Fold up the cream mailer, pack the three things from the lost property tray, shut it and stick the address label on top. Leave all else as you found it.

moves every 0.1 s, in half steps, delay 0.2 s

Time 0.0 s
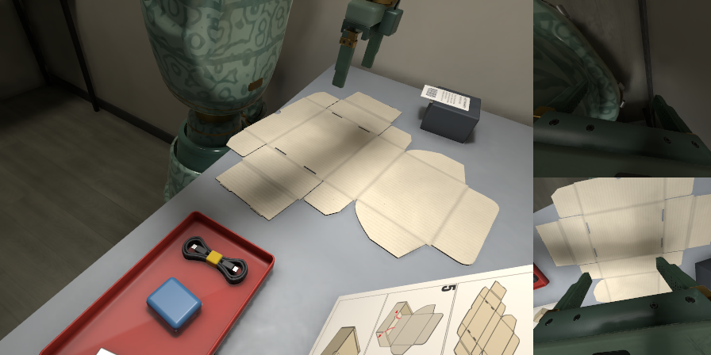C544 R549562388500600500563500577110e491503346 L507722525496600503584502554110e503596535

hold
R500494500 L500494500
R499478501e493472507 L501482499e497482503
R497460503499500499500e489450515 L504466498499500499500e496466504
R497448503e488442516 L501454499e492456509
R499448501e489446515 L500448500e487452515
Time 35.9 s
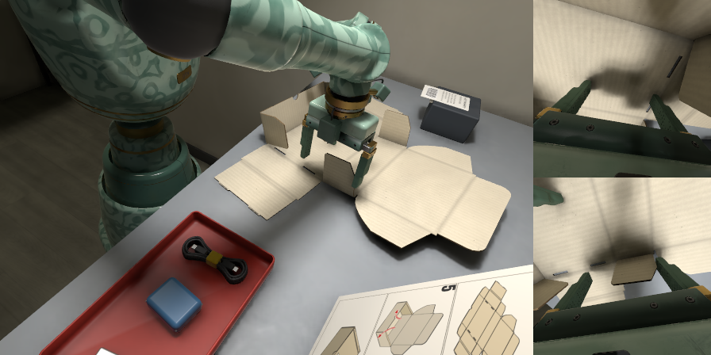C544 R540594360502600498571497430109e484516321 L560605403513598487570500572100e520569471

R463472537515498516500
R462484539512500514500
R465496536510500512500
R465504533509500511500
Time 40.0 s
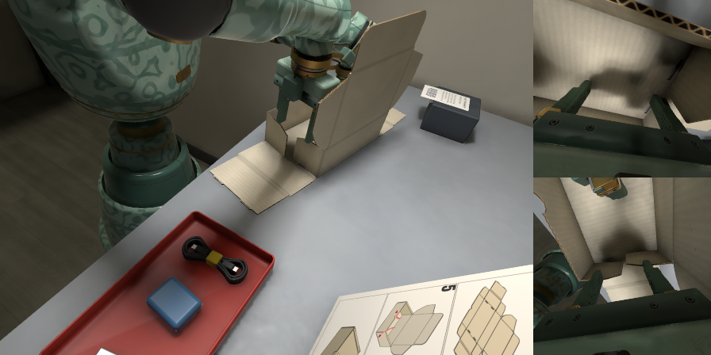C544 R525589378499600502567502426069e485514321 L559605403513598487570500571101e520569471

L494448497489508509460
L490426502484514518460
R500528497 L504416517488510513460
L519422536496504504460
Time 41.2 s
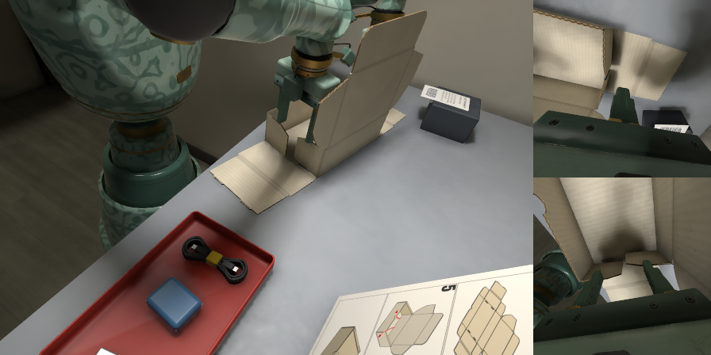C544 R525589378499600502567502426068e485514321 L580585428510598484574504567000e529560486

L572558563501500496500
L565564556498500496500
L546560539
L525552520
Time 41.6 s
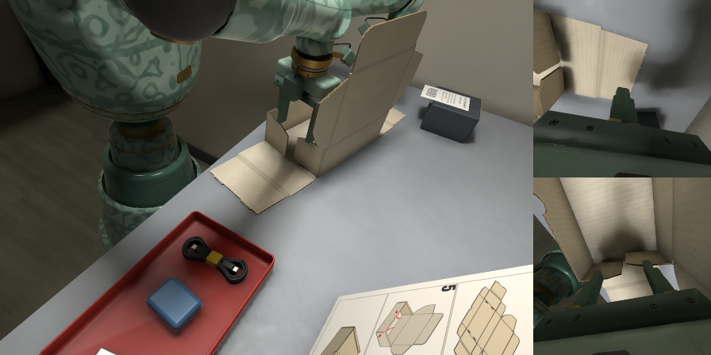C544 R525589378499600502567502426068e485514321 L595595442513598485574501567000e530559489

L512538505
L504526498
L500516497
L500512497
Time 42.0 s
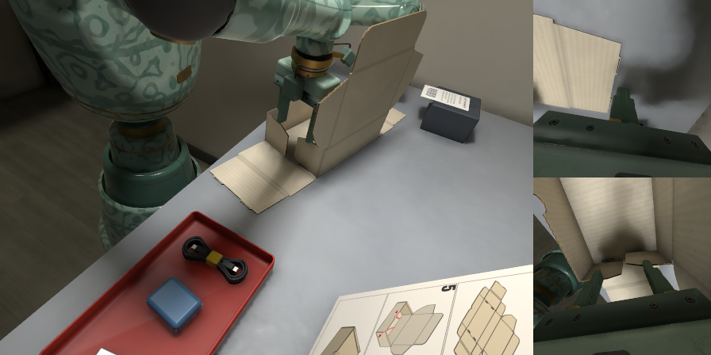C544 R525589378499600502567502426068e485514321 L600604446514598484574501567000e529560489

hold
hold
L495510493
L491510489
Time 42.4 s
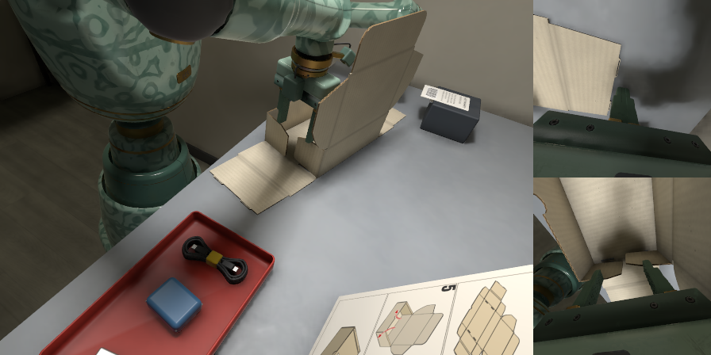C544 R525589378499600502567502426068e485514322 L600605446514598484574500567000e529560489

L487510485
L485508484
L488506486
L494500489
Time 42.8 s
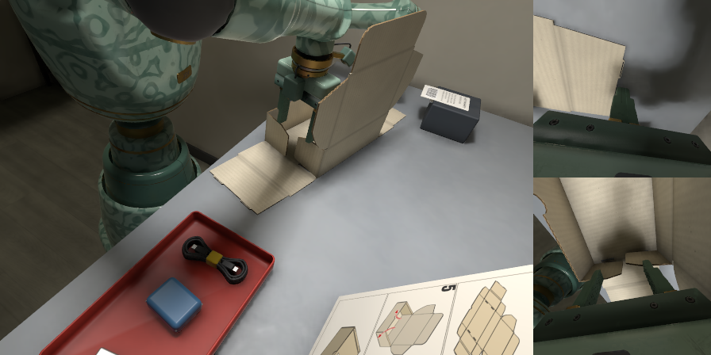C544 R525589378499600502567502426068e485514322 L598605445515598485574499567000e528561489

R498528496 L494490489
L491476486
L488464481
L482454475
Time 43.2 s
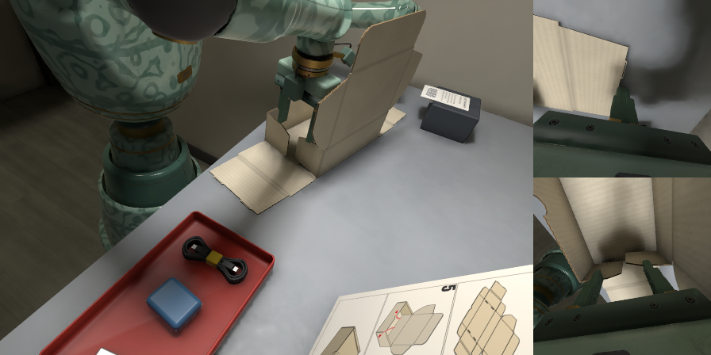C544 R525589379499600502568502426068e485514322 L598603445515598485574499568000e528561489

L474450466
L467454459
L467468459
L474484469
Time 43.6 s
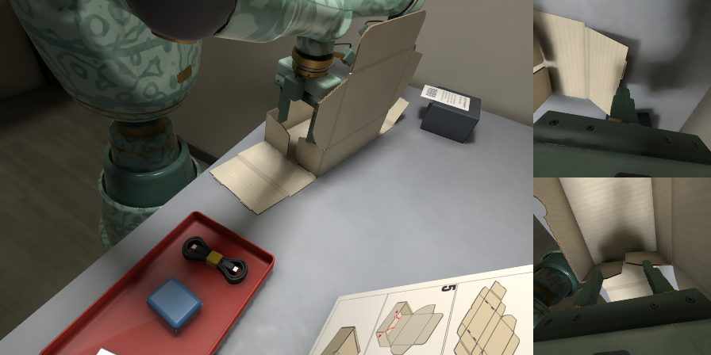C544 R525589378499600502567502426068e485514321 L593591441515598485574499568000e529560489

L503512494
L534534525
L543552539493502507500
L539560538487504515500
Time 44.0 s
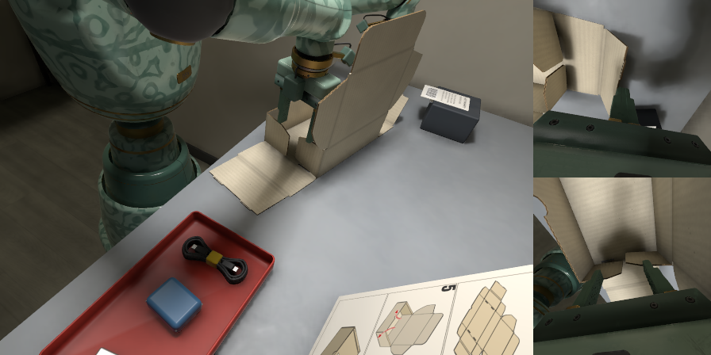C544 R525589378499600502567502426068e485514321 L593592440514598485574500567000e529560489

L524552522485504519500
L507536504485504522500
L486510482485506522500
L472484469488504519500
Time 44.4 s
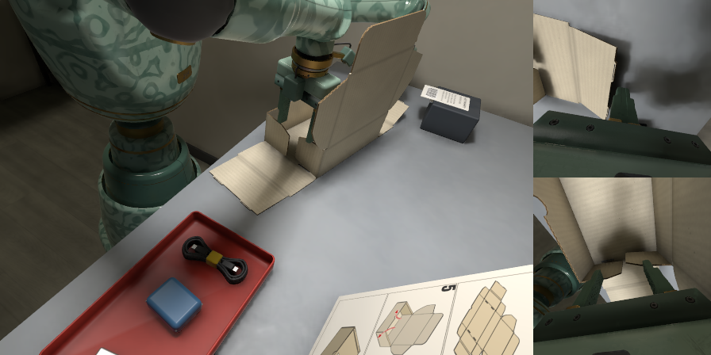C544 R525589378499600502567502426068e485514321 L598603445500597475575517564000e532557487

L460466461494502513500
L452462451496502510500
L454476453
L461494459501500501500
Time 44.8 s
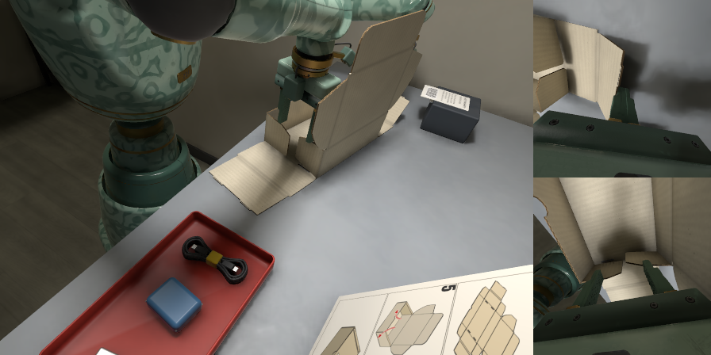C544 R525589378499600502568502426068e485514321 L590596438490594469574528561000e531557486

L479538475506500497500e480528487
L492570488507500495500
L490556488506500500500
R498530496 L492510488503500500510
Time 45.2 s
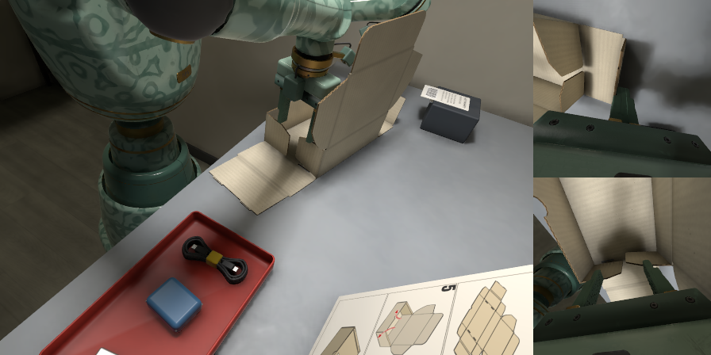C544 R525589379500600502568502426069e485514322 L586599434492595471574525562000e529561484

L492460488501500499509
R497528494 L488458486501500501500
L491476486
L497494492500500503500
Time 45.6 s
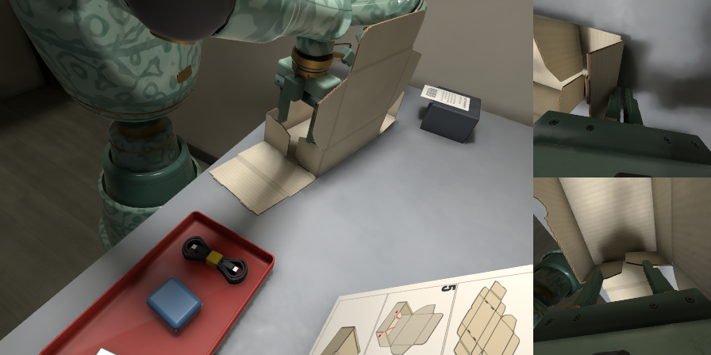C544 R525589378499600502568502426068e485514321 L584595432493596473574523563007e529561484

hold
hold
hold
hold
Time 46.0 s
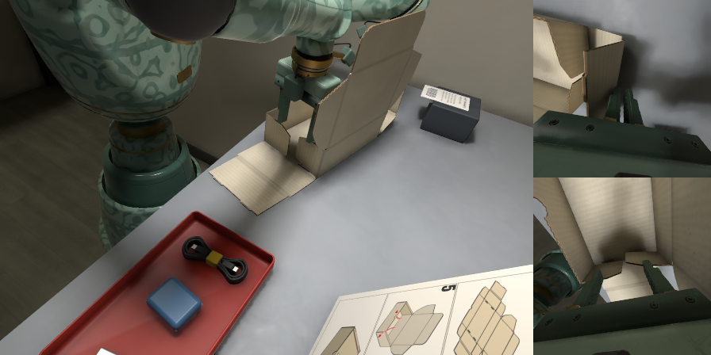C544 R525589378500600502568502426069e485514321 L583594432492596474574524563007e529560484

L494482486502500504519
L488462478502500510539
L482460473501502514500
L477472471498502517540
L470486467495500520540
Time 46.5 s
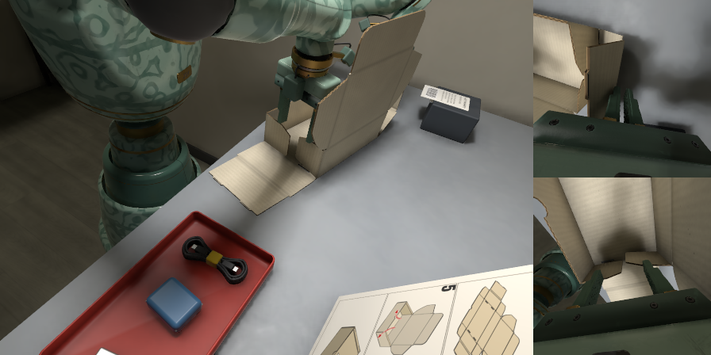C544 R525589378500600502567502426068e485514321 L580588429486596475573527563008e532556483

L466498463493500523539
L463506461492502517500e494510483
L464508462495500509500e487520488
L466510463498500493500e480528495
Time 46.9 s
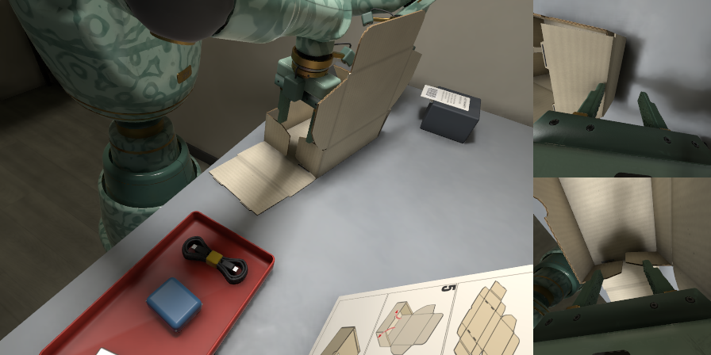C544 R525589378499600502567502426068e485514321 L573586422473592471569540561057e533555480

L467510465503500481491e476534500
L472516472505498477500e473536500
L485520484504496474500
L494522492504498474500
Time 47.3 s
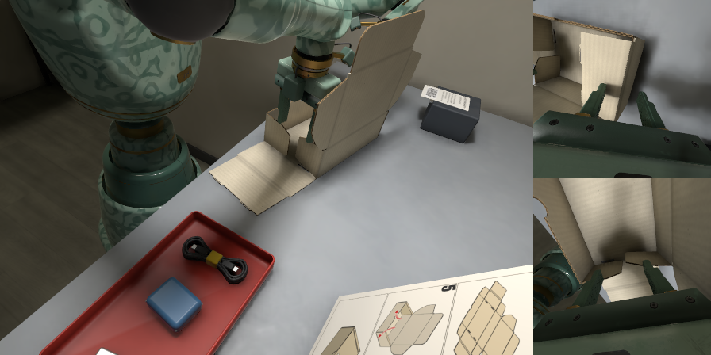C544 R525589378499600502568502426068e485514321 L566588415483594471572532562048e528561479

L495522493503498476494
L500524494503496476500
L503524500500496476500
L506524503500496476500
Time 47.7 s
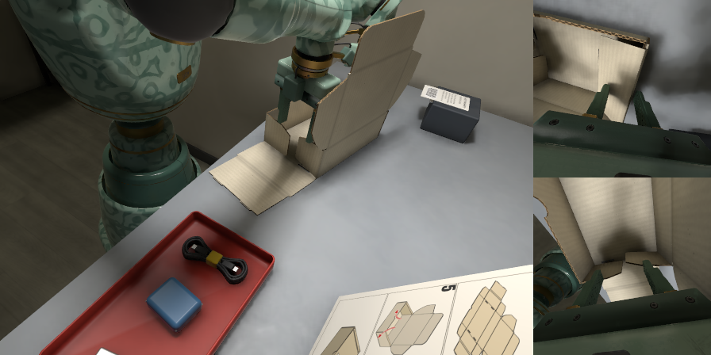C544 R525589378499600502568502426068e485514321 L565591414501596473575518564042e523568480

L507526504500496476490
L506526503496496478489
L504526504493498480500
L504524504492498479497
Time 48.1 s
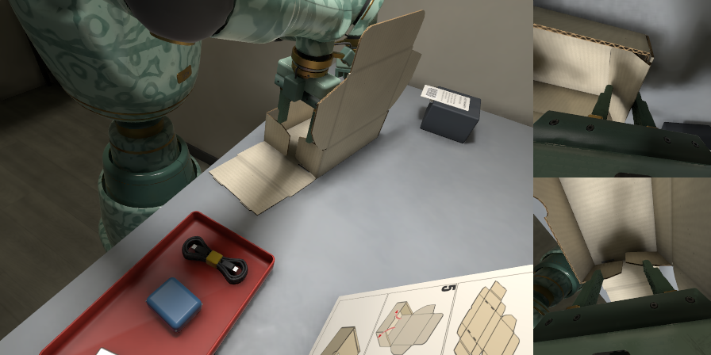C544 R525589378499600502568502426068e485514321 L565596414518594471575506566032e516574484

L507524504492496479492
L509520505492498485500
L509514505492500490491
L512506508497500494500
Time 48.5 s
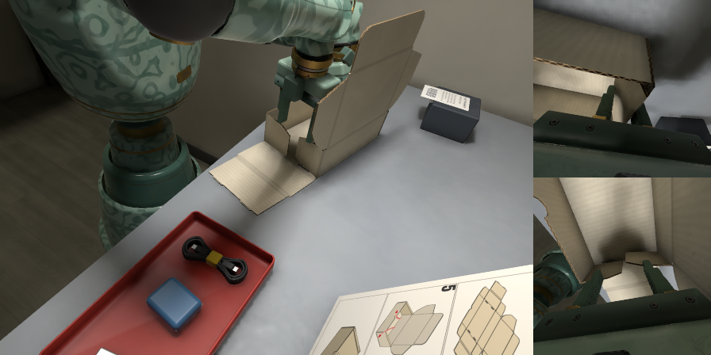C544 R525589378500600502568502426068e485514321 L566599415531588465574501567025e510578489

L510500507500500497492
L510496507
L510494507
L510502507
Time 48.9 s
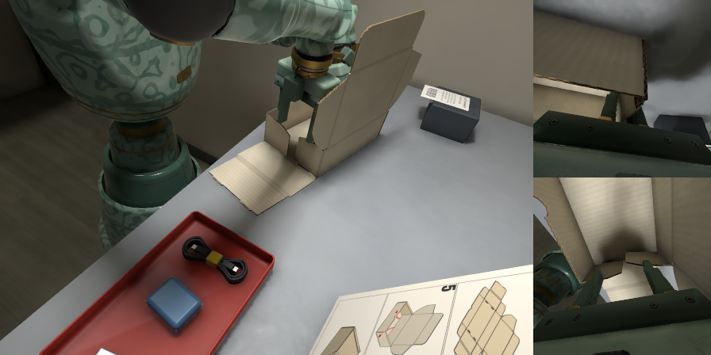C544 R525589378500600502568502426068e484514321 L567599416534586462574500567015e509578491

L510512507
L509518505
L509520505
hold
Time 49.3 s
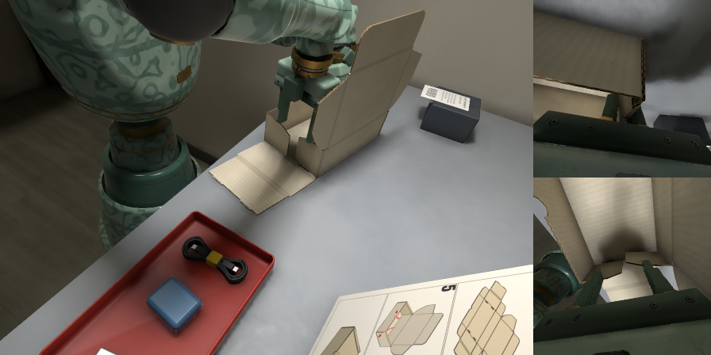C544 R525589378500600502568502426068e485514321 L567600416534586462574501567013e509578492

hold
L507510504
hold
hold
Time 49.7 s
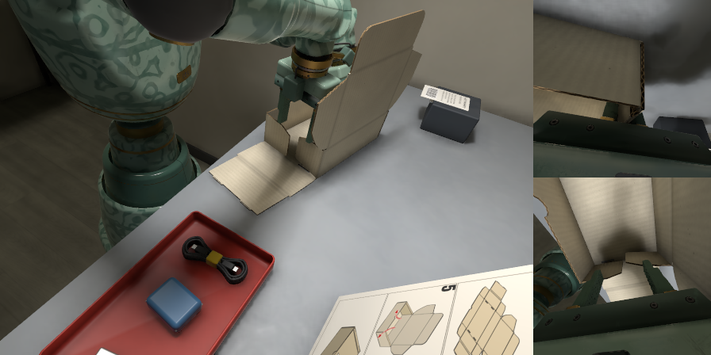C544 R525589378500600502568502426068e485514321 L567601416534586462574501567012e509578492

hold
hold
L507514504
L503502500500500500500
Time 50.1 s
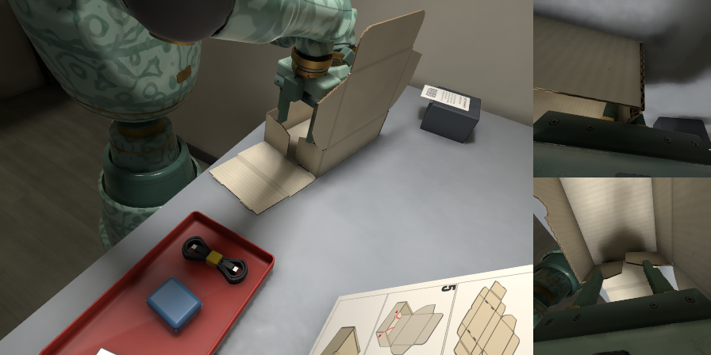C544 R525589378500600502568502426068e485514321 L567601416534586463574500567012e509578492

hold
L504502498
hold
hold
L506504500
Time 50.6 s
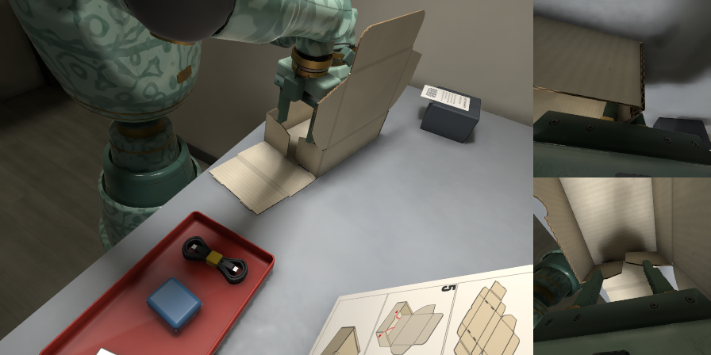C544 R525589378499600502568502426068e485514321 L567601416533587463574501567012e509578491

L507512501
L510520504
L510526504
L510530504501500499496
R498530496
L509526502499502499496
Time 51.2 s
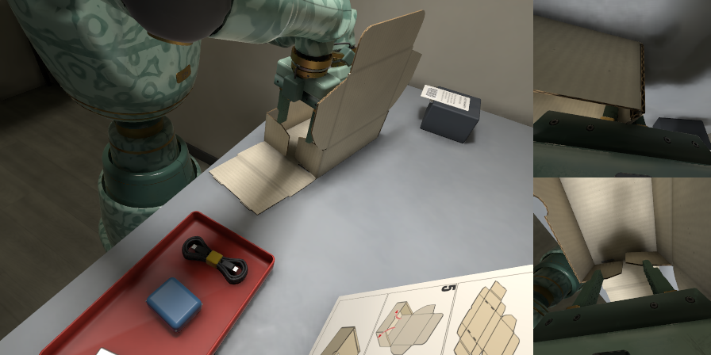C544 R525589378500600502568502427068e484514321 L567602416534587463574500568011e508578491

L507528501499502499500
L507530501
L507532501499502499497
L507534501499502499497
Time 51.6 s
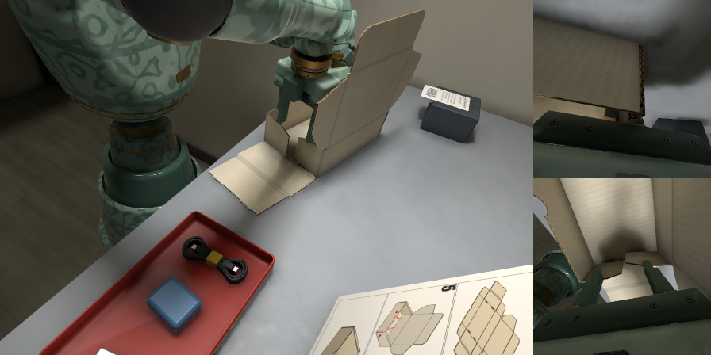C544 R525589378500600502568502427068e484514321 L567602416534587464573500568009e509578491

L507534501499502499497
L507534501499502499497
hold
L509534502
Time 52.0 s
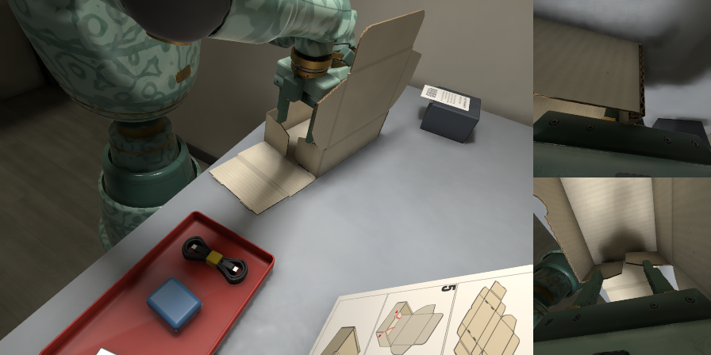C544 R525589378500600502568502427068e485514321 L567602416534587464573500568009e509578491

L510534504
L513534506
hold
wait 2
L512532505499502499504
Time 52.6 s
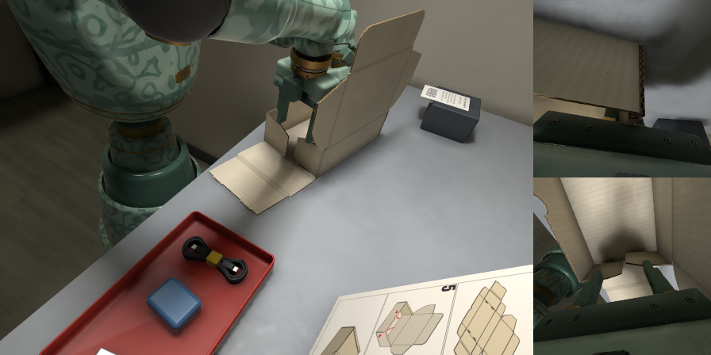C544 R525589378500600503568502427068e484514321 L567602416534587463573500568009e509578492

L510528504
L508522500
L507524498
L508528500
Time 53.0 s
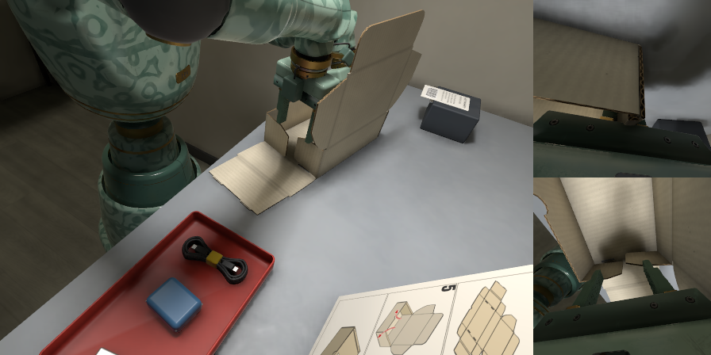C544 R525589378500600502568502427068e484514321 L567602417534587465573499568013e509578491

L508532500
hold
L508532500
hold
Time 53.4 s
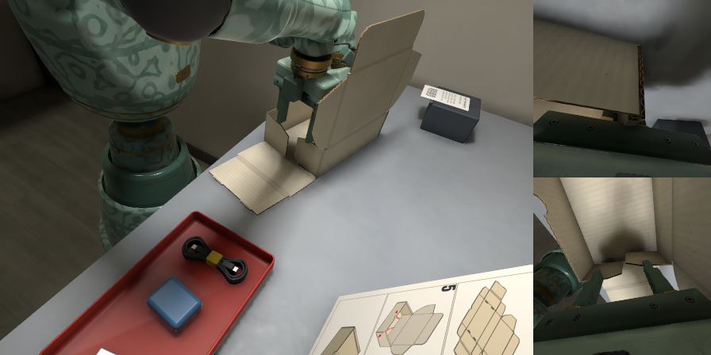C544 R525589378500600502568502427068e485514321 L567603417534587465573499568013e509578491

hold
L508530500496502499487
L508528500
L510526501
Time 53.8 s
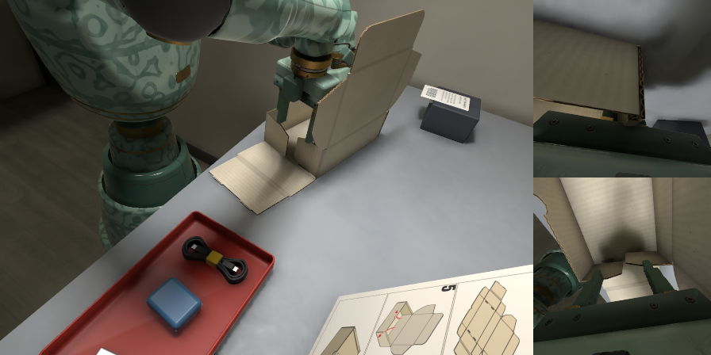C544 R525589378500600502568502427068e484514321 L567603417533588465573499568009e509578491

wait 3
L508524500
hold
L508526500
hold
hold
R504492498500500503500
R500482494500496500500
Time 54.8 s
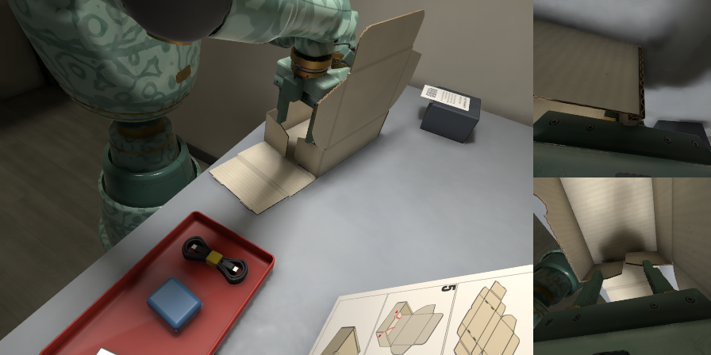C544 R525589378499600502568502426068e484514321 L567603417532588465573500568009e509578491

R484488482497476497500
R462500465493452496460 L508524500
R453504457490442496460
R453504457491440498460
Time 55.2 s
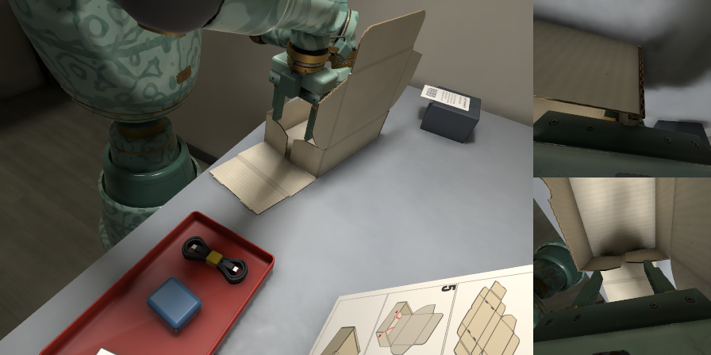C544 R520586374501600499580499440066e481510318 L567603417532588465573500568009e509578491

R453504457491440498465
R453506457490440499500
R457512458490440499500
R461518459489440501500
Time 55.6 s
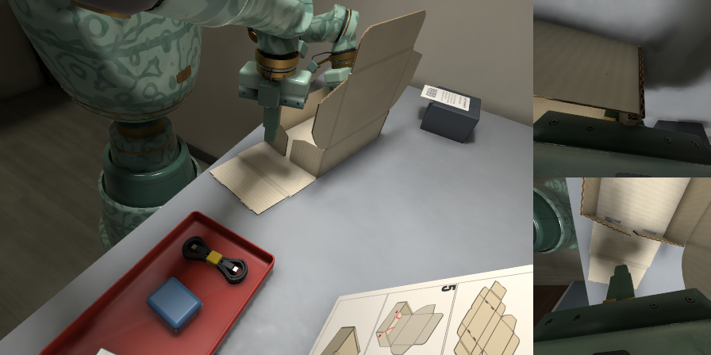C544 R509587365505600494598494481000e473505310 L567603417532588465574500568009e509578491

R464526459487440502500
R468530460487442502500
R468532460487442502500
R470534462489442503500
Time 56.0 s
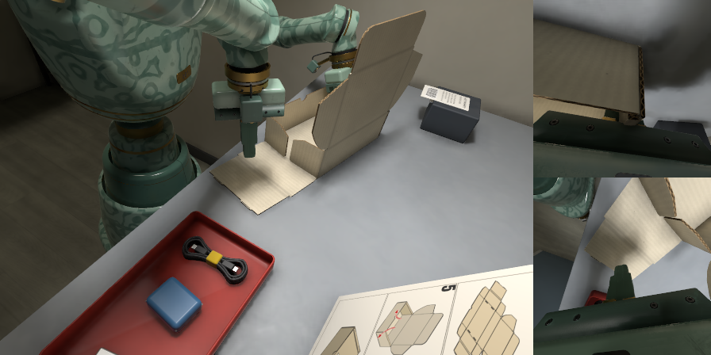C544 R500591356509599488596494527000e467502306 L567603417532588465574500568009e509578491

R473540464489446503500e476512481
R479544470490452502500e474534479
R489546479493470502500e481544482
R497542489496488502500e495536493
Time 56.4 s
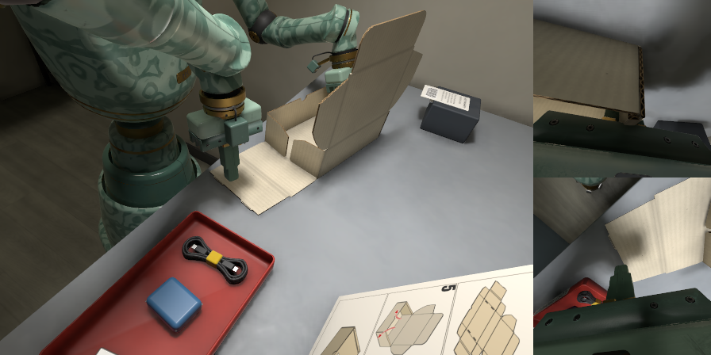C544 R494599349514598485578499563000e462505302 L567603417532588465574500568009e509578491

R503534497499496501500
R504524501
R504514501
R504512501
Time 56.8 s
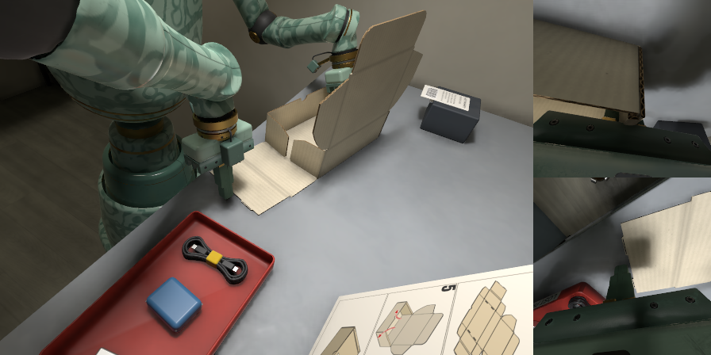C544 R493606347514598484574500568000e462511302 L568603417532588465574500568009e509578491

hold
hold
R507506501
R509500502
R513500506
